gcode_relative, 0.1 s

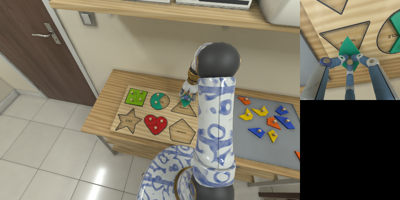R 539 39 842, -1 0 -100, 71 70 -1, 8, tips 0 -12 146, 10 6 146, -10 6 146. Base. Camera 11 165 1527, 56 11 -82, 20 -98 0

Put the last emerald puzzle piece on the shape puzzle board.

G91 G1 X-1.0 Y27.7 Z-0.2 A-0.3 B-0.3 C1.5 S0.0
